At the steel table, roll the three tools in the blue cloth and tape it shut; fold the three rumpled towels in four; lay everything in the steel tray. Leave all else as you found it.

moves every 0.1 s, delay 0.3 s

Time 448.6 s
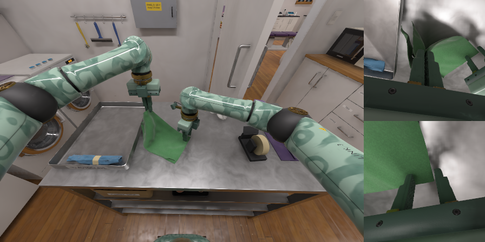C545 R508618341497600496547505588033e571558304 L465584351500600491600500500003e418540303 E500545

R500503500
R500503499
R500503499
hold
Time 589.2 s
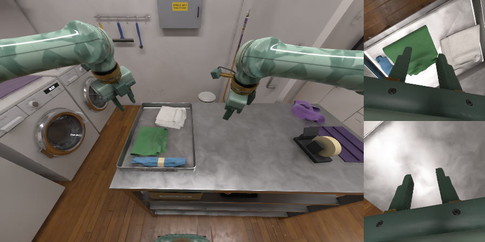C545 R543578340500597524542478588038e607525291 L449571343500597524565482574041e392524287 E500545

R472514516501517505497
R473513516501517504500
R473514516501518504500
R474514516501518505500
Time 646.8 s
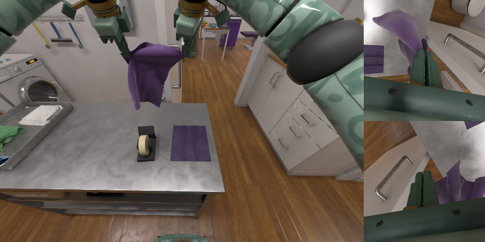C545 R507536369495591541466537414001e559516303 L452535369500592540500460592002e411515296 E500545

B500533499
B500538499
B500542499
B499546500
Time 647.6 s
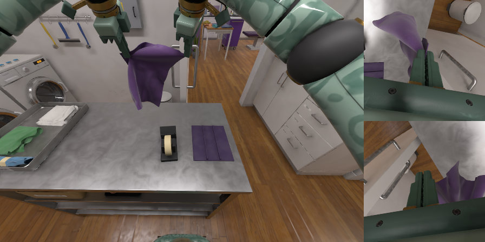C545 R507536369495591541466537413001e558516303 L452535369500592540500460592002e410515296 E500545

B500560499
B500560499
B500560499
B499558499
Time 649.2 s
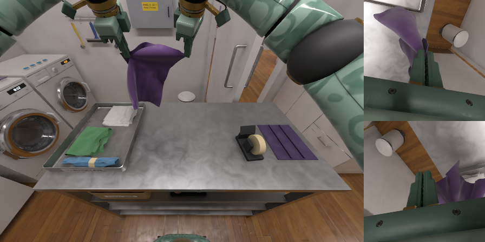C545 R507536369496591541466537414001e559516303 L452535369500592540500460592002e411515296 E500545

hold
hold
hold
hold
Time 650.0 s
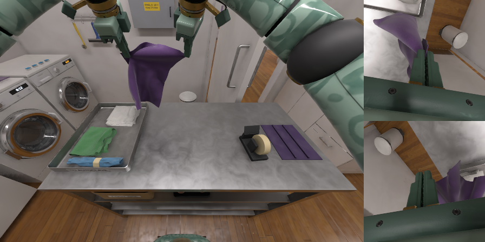C545 R507536369496591541466537414001e559516303 L452535369500592540500460592002e411515296 E500545

hold
hold
hold
hold
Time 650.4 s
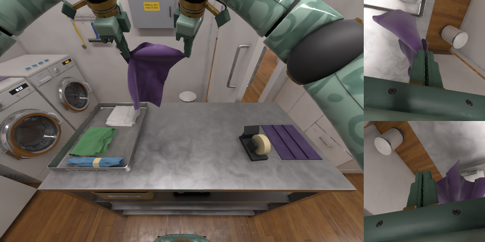C545 R507536369496591541466537414001e559516303 L452535369500592540500460592002e411515296 E500545

hold
hold
hold
hold
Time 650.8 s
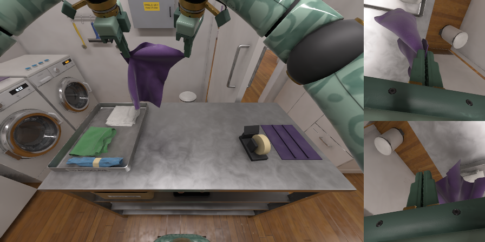C545 R507536369496591541466537414001e559516303 L452535369500592540500460592002e411515296 E500545

hold
hold
hold
hold
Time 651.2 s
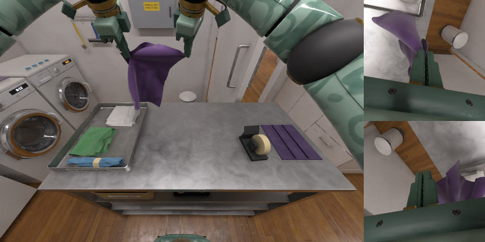C545 R507536369496591541466537414001e559516303 L452535369500592540500460592002e411515296 E500545

hold
hold
hold
hold
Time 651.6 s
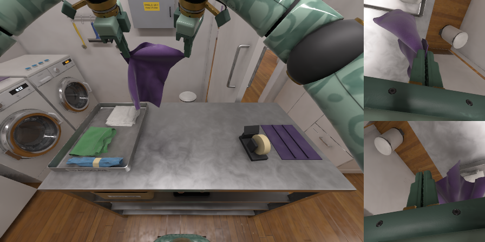C545 R507536369496591541466537414001e559516303 L452535369500592540500460592002e411515296 E500545

hold
hold
hold
R502499497 L502499496
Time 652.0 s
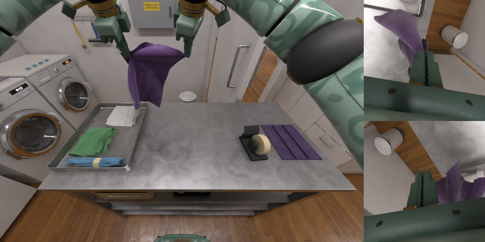C545 R507536369496591541466537414001e559516303 L452535369500592540500460592002e411515296 E500545

R505499493499500500500 L504499493499500500500
R509500487498499500500 L508499488498500500500
R512500482498499499500 L512499482498500500500
R515500479497499499500 L514498478497500500500
R516499476496499499500 L515498475497500500500
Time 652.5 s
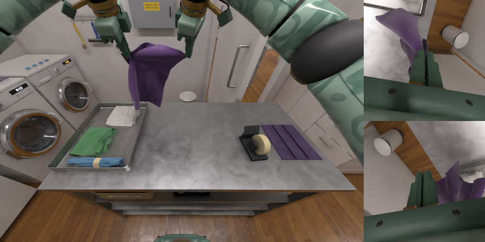C545 R508535367495591540466536413001e561516303 L453535367500592539500461592002e411515296 E500545

R517499474496498499500 L517499475496500500500
R518499474496498499500 L517499475496499500500
R518500475495499500500 L517499474496499500500
R517499475495499500500 L517499474496500500500
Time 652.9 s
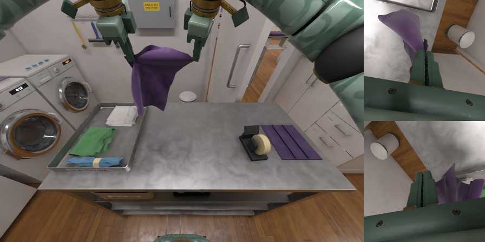C545 R514535358495593537469534411001e571516303 L459534358500593536500464593002e410512294 E500545

R517499475496498499500 L516499475496500500500
R517499475496498499500 L516499475496500500500
R515499477496499499500 L515498477497500500500
R513499480496499499500 L513499480497500500500
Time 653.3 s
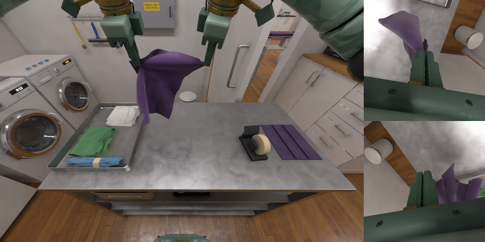C545 R522535347495595532471529409001e582514300 L467534347500595531499469595002e411508293 E500545

R509500486 L509499485
R506500492 L505499491498500500500
R503499496 L503499496
R501499498499500500500
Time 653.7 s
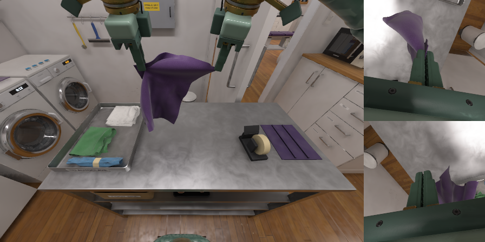C545 R528535338495596527473525407001e590512296 L473534338500596527499473596002e412504291 E500545

hold
L499500499
hold
hold
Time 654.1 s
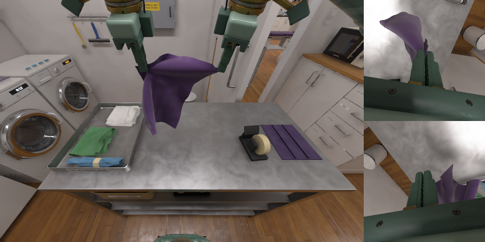C545 R529535337494596526473524407001e592511295 L474534336500597526499474597002e413503291 E500545

hold
R502500499
R503499499
R503499500
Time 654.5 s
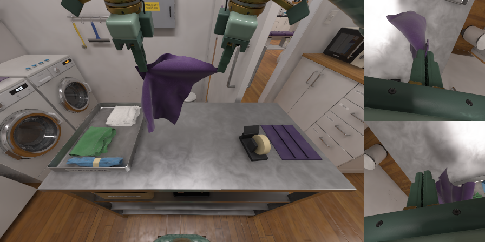C545 R529535337494596526473524407001e592512295 L474534336500597526499474597002e413503291 E500545

R502499500
R502500499
R503500499
R503500499
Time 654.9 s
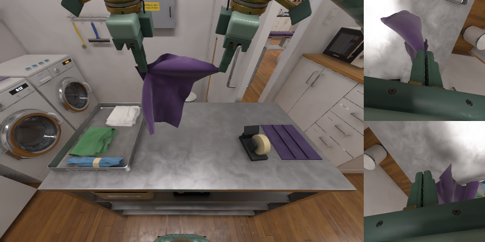C545 R530535337494596526473524407001e593512295 L474534336500597526499474597002e413503291 E500545

R503499500
R503499500
R503499499
R503499499500500499500
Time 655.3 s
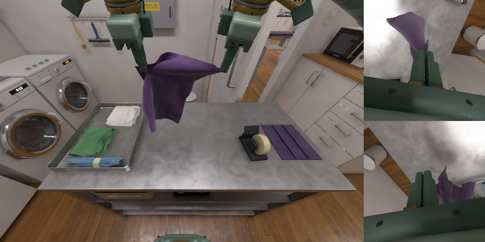C545 R531535337494596526473524407001e594512295 L474534336500597526499474597002e413503291 E500545

R503499500
R503500500
R504500500
R504499499
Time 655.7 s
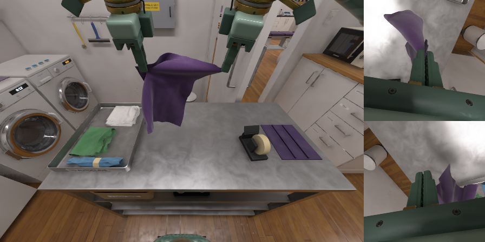C545 R531535337495596526473524407001e594512295 L474534336500597526499474597002e413503291 E500545

R504499499
R504499500
hold
hold
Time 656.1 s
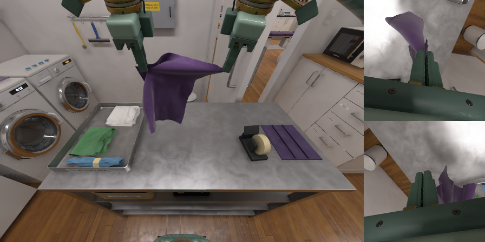C545 R532535336494596526473524407001e595512294 L474534336501597525499475597002e413503291 E500545

R500500499
hold
hold
hold
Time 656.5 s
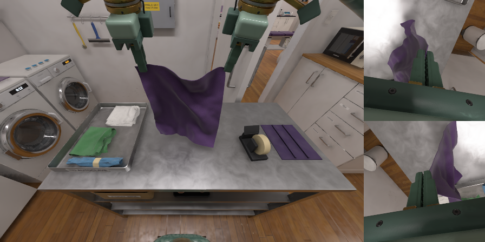C545 R533535337495596526473524407001e596512294 L474534336500597526499474597002e413503291 E500545

hold
R499499499
hold
hold
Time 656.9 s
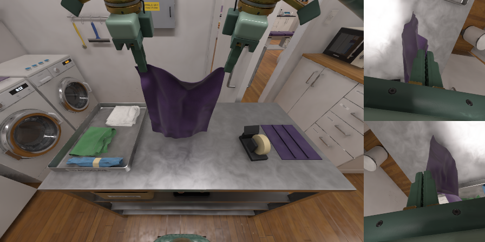C545 R533535337495596526473524407001e596512294 L474534336500597526499474597002e413503291 E500545

hold
hold
hold
hold
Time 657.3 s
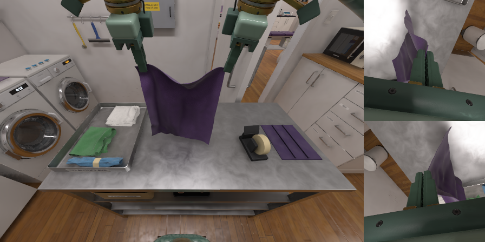C545 R533535337495596526473524407001e595512294 L474534336500597526499474597002e413503291 E500545

hold
hold
hold
hold
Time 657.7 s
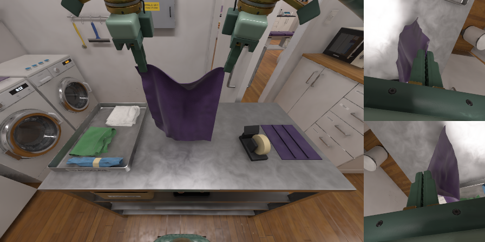C545 R533535337495596526473524407001e595512294 L474534336500597526499474597002e413503291 E500545

hold
hold
hold
hold
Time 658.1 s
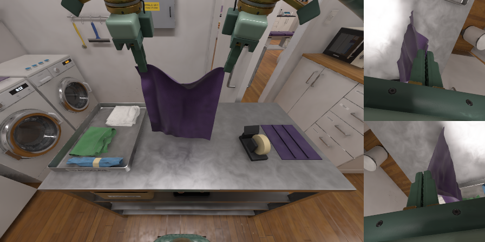C545 R533535337495596526473524407001e595512294 L474534336500597526499474597002e413503291 E500545

hold
hold
hold
hold
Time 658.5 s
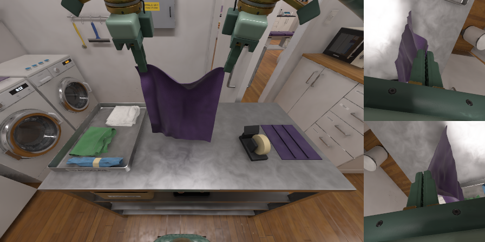C545 R533535337495596526473524407001e595512294 L474534336500597526499474597002e413503291 E500545

hold
hold
hold
hold
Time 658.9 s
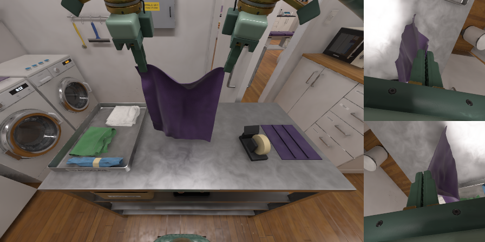C545 R533535337495596526473524407001e595512294 L474534336500597526499474597002e413503291 E500545

hold
hold
hold
hold
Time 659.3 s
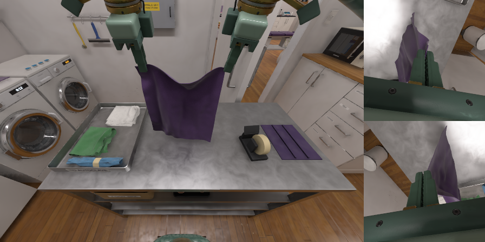C545 R533535337495596526473524407001e595512294 L474534336500597526499474597002e413503291 E500545

hold
hold
hold
hold
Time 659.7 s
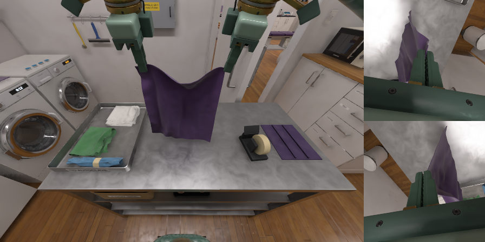C545 R533535337495596526473524407001e595512294 L474534336500597526499474597002e413503291 E500545

hold
hold
hold
hold
hold
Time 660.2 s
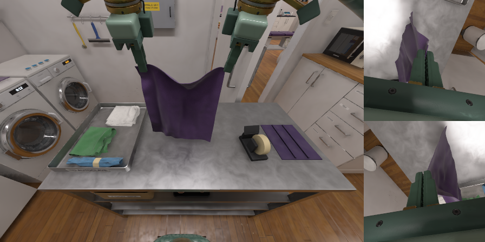C545 R533535337495596526473524407001e595512294 L474534336500597526499474597002e413503291 E500545

hold
hold
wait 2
R500499499 L498500499
R499498498499499500500 L496501498
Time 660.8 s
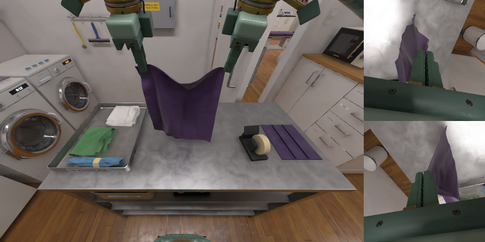C545 R533535337495596526473524407001e595512294 L474534336500597526499474597002e413503291 E500545

R499496498 L495501498
R499496498499500500500 L495501498499500500500
R499497498 L495501498
R499497498499500500500 L495501498
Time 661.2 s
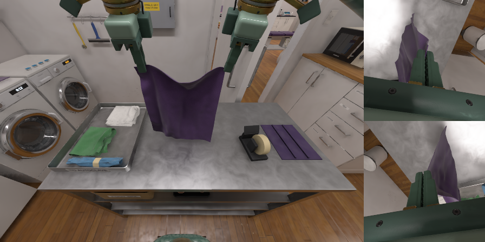C545 R533534336495597526474523406001e595512294 L473534336500597526499474597002e412503291 E500545

L495500498
L496500499
L496500499
L496500499
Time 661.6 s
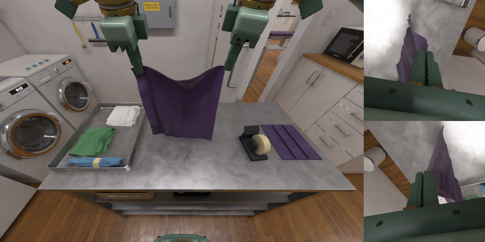C545 R533533336495597524474522406001e594510294 L471535335500597525499475597002e410503290 E500545

L496499499
R500499499 L497499500
L497499500
L496499499
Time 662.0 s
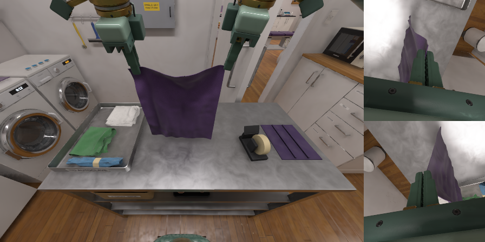C545 R532533336495597524474522406001e594510294 L469535335500597525499475597002e409504290 E500545

L497500499
L498500499
hold
L499499499
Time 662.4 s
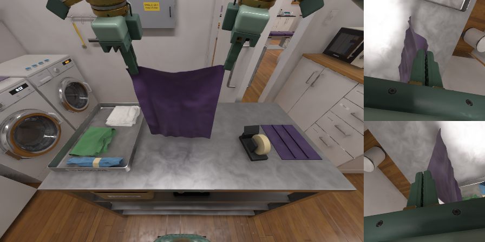C545 R533533336495597524474522406001e594510294 L468535335500597525499475597002e407504289 E500545

hold
hold
hold
hold
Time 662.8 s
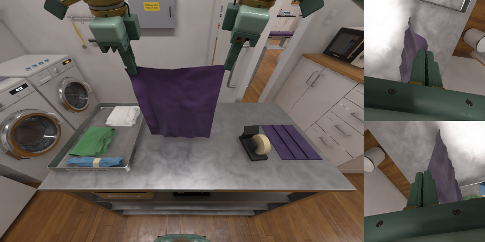C545 R533533336495597524474522406001e594510294 L467535335500597525499475597002e407504289 E500545

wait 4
Le501495498
Le501485491
Le502478486
Le504475484
Le506474483
Le508476484
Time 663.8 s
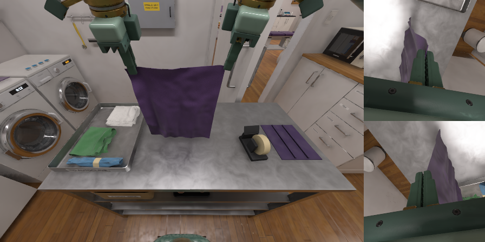C545 R533533336495597524474522406001e595510294 L467535335500597525499475597002e407501287 E500545

Le510476483
R500499498 L499500498e508481486
R500500495 L499499495500500500500e502492493
R500500490 L500499489499500500500e496501498
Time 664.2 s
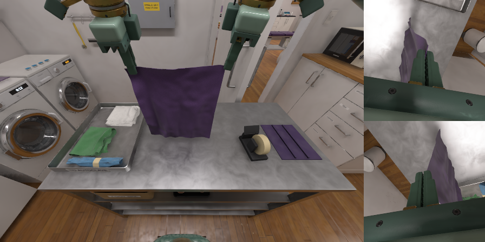C545 R533533336495597524474522406001e594510294 L467535335500597525499475597002e409490280 E500545

R500501483499501501500 L499501483e491504498
R501501477 L499501477499500500500e488505498
R501501472499501500500 L500500473e488503495
R501501470499501500500 L500501470499500500500
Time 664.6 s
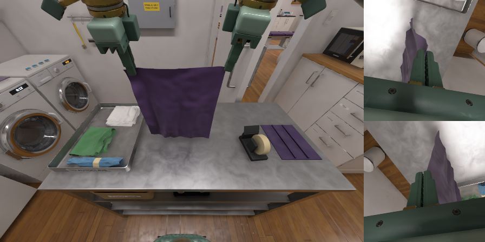C545 R533533334495597524474522406001e595510293 L467535333500597524499476597002e410486276 E500545

R501502470498501500500 L499501470498500500500
R501502469498502500500 L499501470e490501493
R501502469 L499501470e490502494
R500502470498501500500 L499501470498500501500e492501494
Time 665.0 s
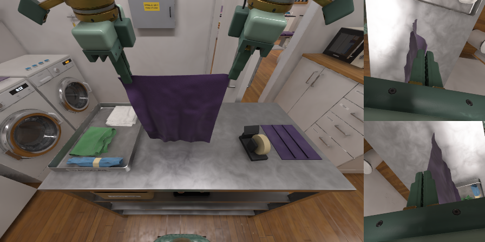C545 R533534322494597523472521406001e600508289 L467536322500597523499477597002e405487273 E500545

R501502470498501500500 L499501470e492503496
R501503470 L500501470498500500500e493502494
R501503470498501500500 L500502470498500500500e494497489
R501502470 L499502470498500500500e496492485
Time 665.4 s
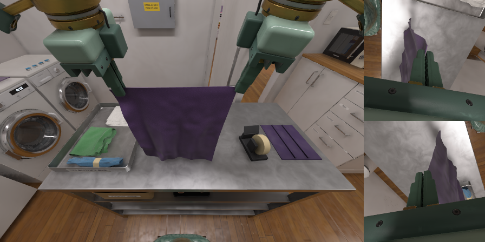C545 R533535309494597522470519407001e604505285 L467537309500598522499478598002e401487270 E500545

R501502470498500500500e505485485 L499502470e497492485
R501504470e506475473 L499503470498500500500
R501505473498500499500e505464459 L500505473
R501506477498500500500e503462452 L500508478498500500500e497504502
